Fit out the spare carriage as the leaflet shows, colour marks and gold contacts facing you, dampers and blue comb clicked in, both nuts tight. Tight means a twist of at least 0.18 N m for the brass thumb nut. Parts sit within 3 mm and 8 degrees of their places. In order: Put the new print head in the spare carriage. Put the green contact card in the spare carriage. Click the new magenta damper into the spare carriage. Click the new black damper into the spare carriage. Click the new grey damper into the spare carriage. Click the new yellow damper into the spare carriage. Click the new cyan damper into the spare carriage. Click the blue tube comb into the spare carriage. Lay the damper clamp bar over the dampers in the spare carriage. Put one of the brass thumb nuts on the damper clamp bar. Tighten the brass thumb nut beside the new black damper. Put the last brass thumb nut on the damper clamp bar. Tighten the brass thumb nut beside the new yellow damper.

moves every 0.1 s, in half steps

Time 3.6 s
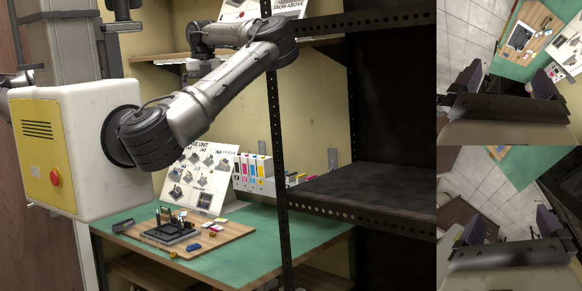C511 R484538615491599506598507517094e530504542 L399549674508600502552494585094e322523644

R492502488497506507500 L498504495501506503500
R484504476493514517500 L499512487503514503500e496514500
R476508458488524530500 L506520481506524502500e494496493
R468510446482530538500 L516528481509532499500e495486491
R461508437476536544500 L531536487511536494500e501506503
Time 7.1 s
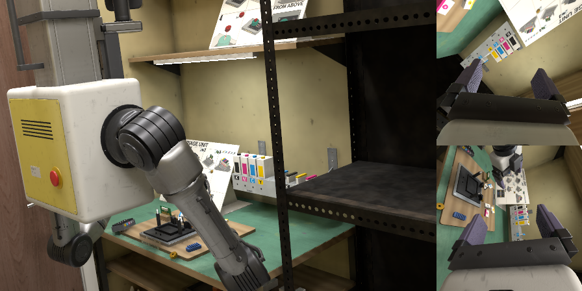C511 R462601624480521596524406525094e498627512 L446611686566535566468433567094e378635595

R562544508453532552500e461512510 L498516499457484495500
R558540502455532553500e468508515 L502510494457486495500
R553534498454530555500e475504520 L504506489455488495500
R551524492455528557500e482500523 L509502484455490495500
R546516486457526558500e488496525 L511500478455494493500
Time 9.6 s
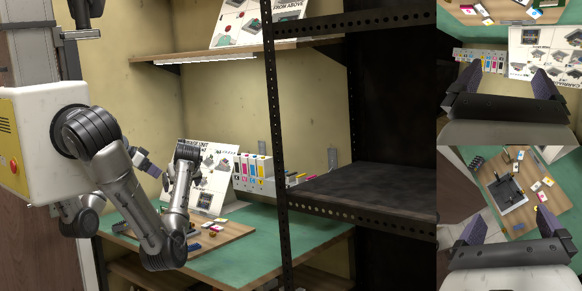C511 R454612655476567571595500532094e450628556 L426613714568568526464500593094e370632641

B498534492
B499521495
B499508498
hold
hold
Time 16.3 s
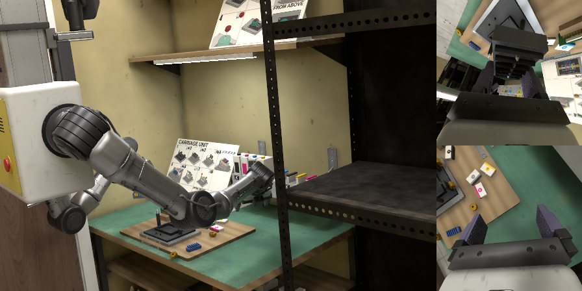C511 R512640669480571568596500529094e470609573 L425627697543589484518508598053e355631658

L555514453506564496500e467468582
L554522453506562496500e479464580
L548536457506558496500e494468562
L544552462505552498500e511482532
L533570472503538497500
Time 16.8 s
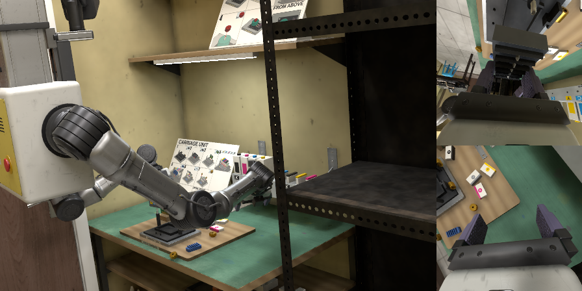C511 R512640669480570568596500529094e470609573 L439637684531590468570501572053e352624674

L520580482503522497500
L507578492503510499500
L503566499
L500544500
L500524500
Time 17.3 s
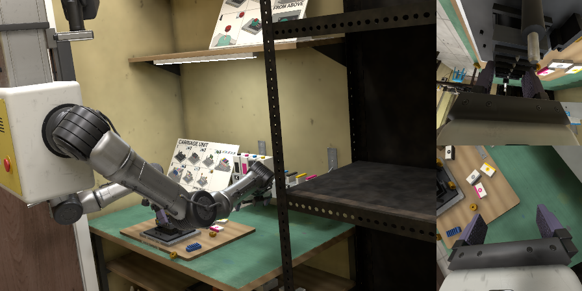C511 R512639669480571568596500529094e470609573 L441653682529590467575500567053e351626671

L500510500
hold
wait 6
L499502502
L499506502
L499510502
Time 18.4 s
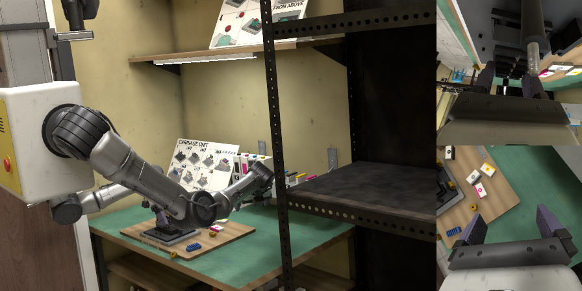C511 R512640669480571568596500529094e470609573 L441654683529590467574500567053e351626671

L500510500
L501510498
L500510500
L500510500
L500508500
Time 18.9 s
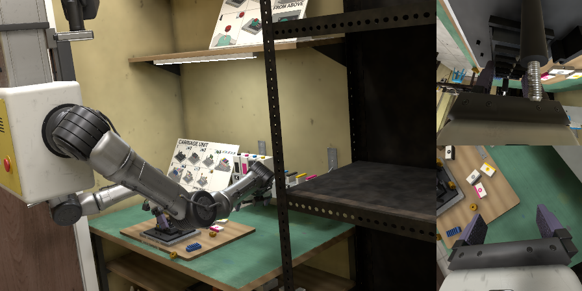C511 R512640669480571568596500529094e470609573 L441657683529590467574500567053e351626670

L500504500
hold
hold
L500502500500500500512
hold
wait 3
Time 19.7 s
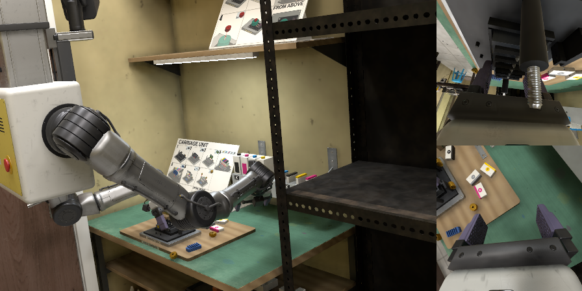C511 R512640669480570568596500529094e470609573 L441658683529590467574500567060e351626670

L500502500
hold
hold
hold
L500490500
L499476502500500500461
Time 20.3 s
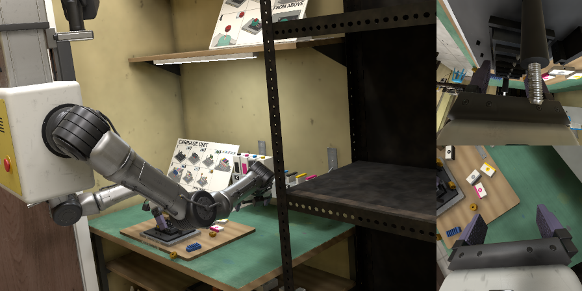C511 R512640669480571568596500529094e470609573 L441657683529590467574500567065e351626670

L497454512
L495436524498500499500
L490428546
L486432568497500497500
L482446588
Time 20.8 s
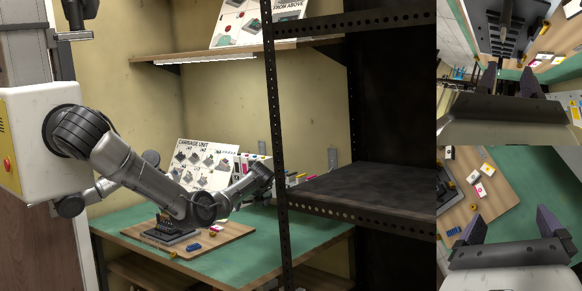C511 R512639669480570568596500529094e470609573 L439642692531589466574500567047e352622677

L477464599496502499500
L476482602496502499500
L475498604497500497500
L477516601
L479532595499500497500
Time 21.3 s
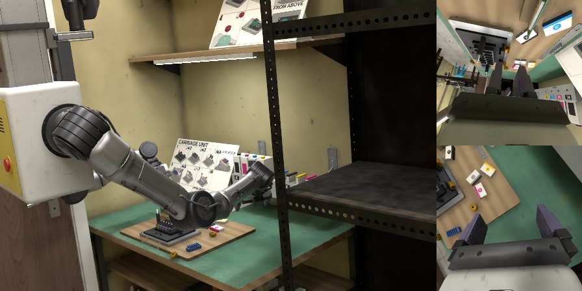C511 R512640669480570568596500529094e470609573 L432639721532587463575500566026e352613689

L483546575499500497500
L488554551498498499500
L494546526
L499530508
L502514501
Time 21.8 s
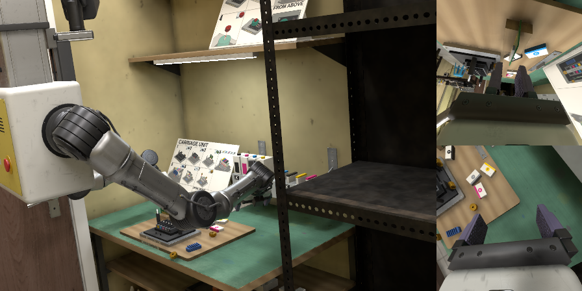C511 R512639669480571568596500529094e470609573 L429649731533586462574501567026e355610692

hold
L500502500
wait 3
L500504500
L500510500
L500518500501502498500
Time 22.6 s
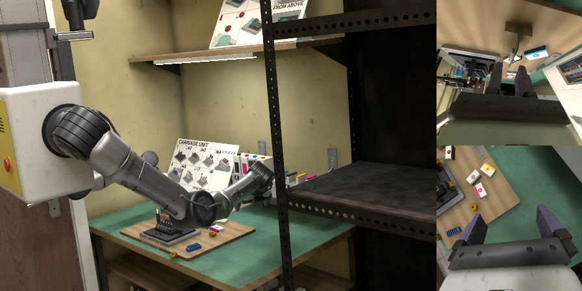C511 R512639669480570568596500529094e470609573 L429651731533587463574500567026e356610692

L500524500
L500526500
L500526500500500500474
L500518500
L500512500
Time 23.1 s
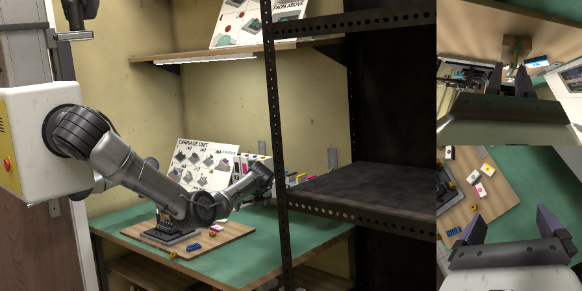C511 R512639669480571568596500529094e470609573 L430657731534586462575500566026e357611691

hold
hold
hold
hold
hold
hold
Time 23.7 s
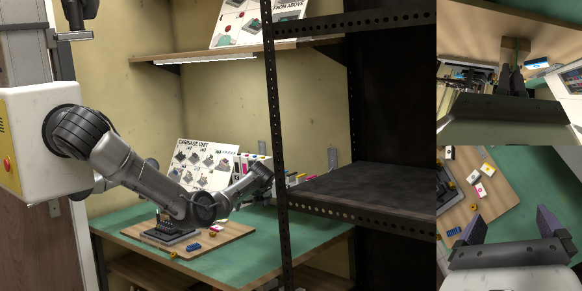C511 R512640669480570568596500529094e470609573 L429658731534586462575500566005e357611690

L500490500
L501478496
L505460487
L513446473
L525440448
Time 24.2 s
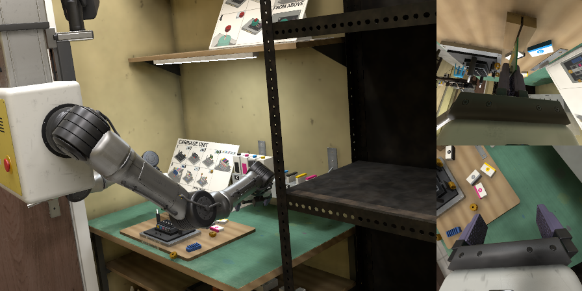C511 R512640669480570568596500529094e470609573 L431648727534587463575499566005e355612690

L534446425
L540460411e503520477
L543472405
L545486406
L544502408
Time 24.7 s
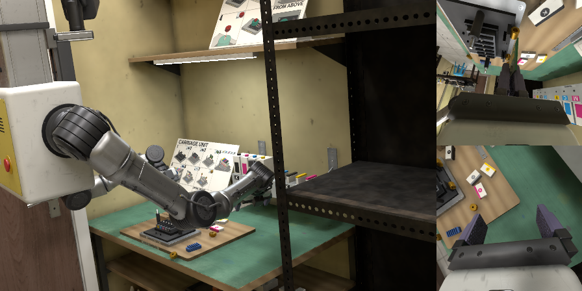C511 R512639669480570568596500529094e470609573 L441640706533587463575500566005e356617683

L534518425
L524530447
L511528472
L504520491
hold
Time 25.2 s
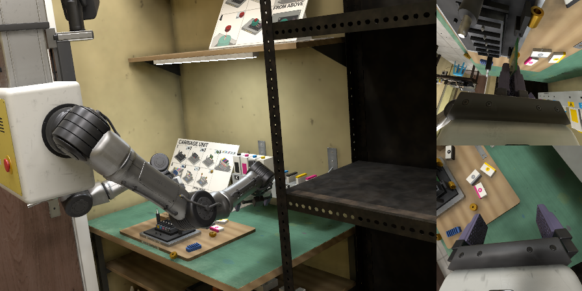C511 R512640669480571568596500529094e470609573 L447646693534586462575500566005e359621677

hold
L500500500
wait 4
L500502500
L501504503
L501508503499498502500
L499508502
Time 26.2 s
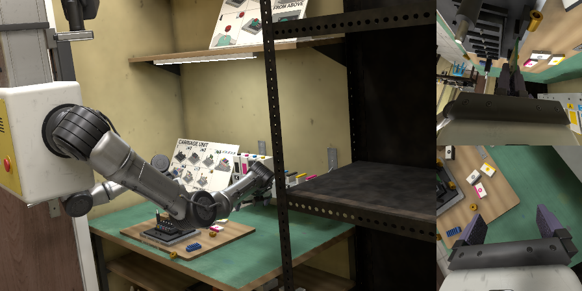C511 R512640669480570568596500529094e470609573 L447647694533587462574500567005e359622677

L500510500502500501500
L500510500
L500510500
L500510500
L500512500
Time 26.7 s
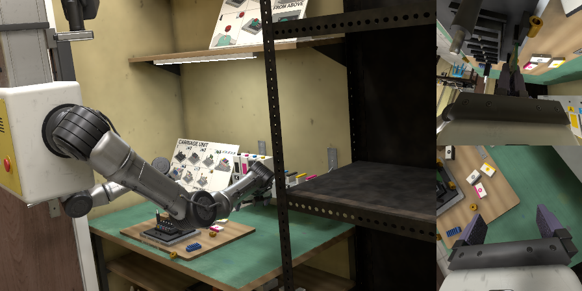C511 R512640669480570568596500529094e470609573 L447650694533587463575500567005e359622676

L500512500
L500510500
L500510500
L500510500
L500510500
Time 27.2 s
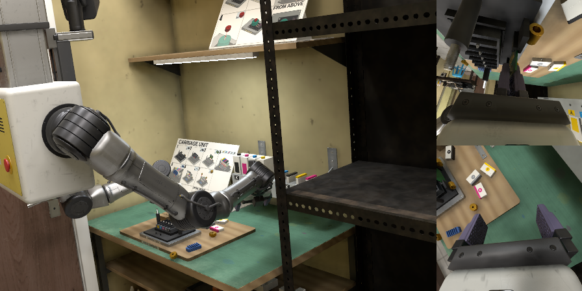C511 R512640669480571568596500529094e470609573 L447653694533587463575500567005e359622675

L500508500
hold
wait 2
L500500500500500500513
hold
hold
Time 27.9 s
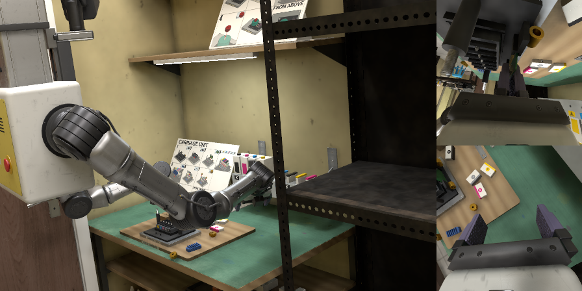C511 R512640669480570568596500529094e470609573 L447654694533587463575500567010e359623675

hold
hold
hold
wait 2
L500492500
L500482500500502500500
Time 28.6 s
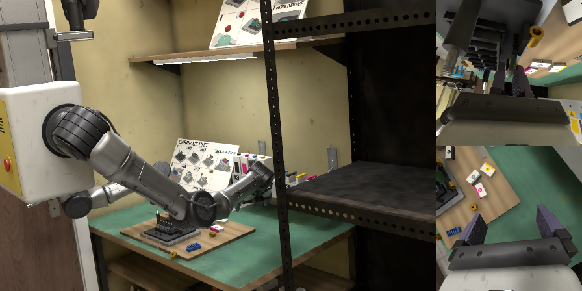C511 R512640669480571568596500529094e470609573 L447653693533587463575500567018e359622675

L504468500505512498500
L512460498512528492523
L523462496520550487500
L530474495528568483500
L535488495533580481500
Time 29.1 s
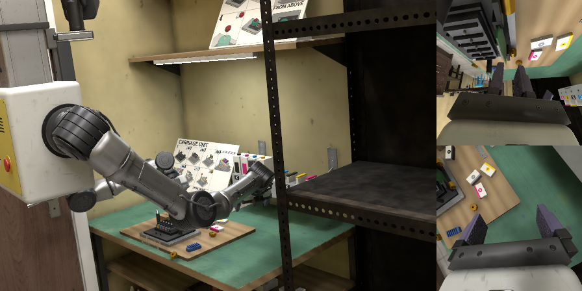C511 R512640669480570568596500529094e470609573 L451644693528590466592485536027e363618681

L535498495536586480500
L536502495536590480500
L536506495533592481500
L536508495530592484500
L535510495529594488500
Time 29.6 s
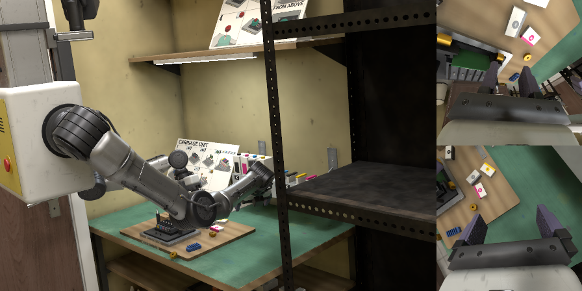C511 R512640669480570568596500529094e470609573 L460645692520595475586471458041e373610687

L535510495528594490500
L534512496525594491500
L532514496525596493500
L533516494522596494500
L533516494519596497500
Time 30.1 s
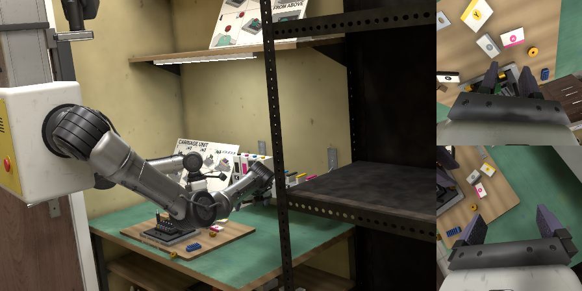C511 R512640669480570568596500529094e470609573 L469649690510598485517484403041e385602689

L532518496518596499500
L531524498517598500500
L529530497516594502500
L526534495514578503500
L520536497510560502500
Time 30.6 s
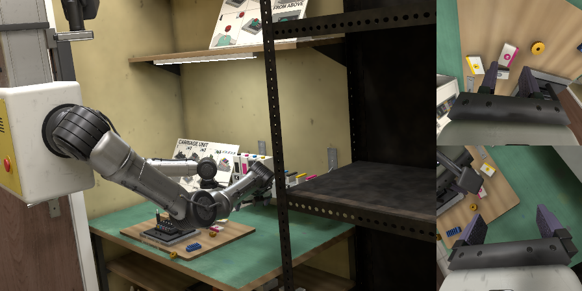C511 R512640669480571568596500529094e470609573 L478656689500600497431498427041e398596684

L512532498506536500500
L504522500503516499500
L500510500
hold
L500500500500500500500
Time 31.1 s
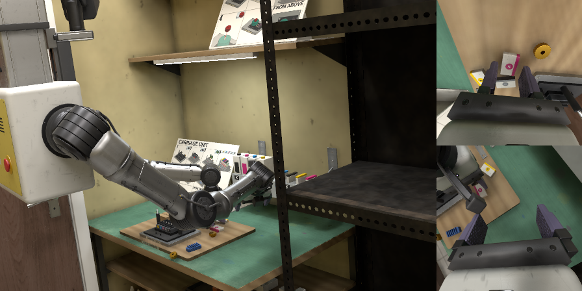C511 R512640669480571568596500529094e470609573 L480661689500600500420500440041e401596682

hold
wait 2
L500506500
L500512500
L500522500
L501526498500502500485
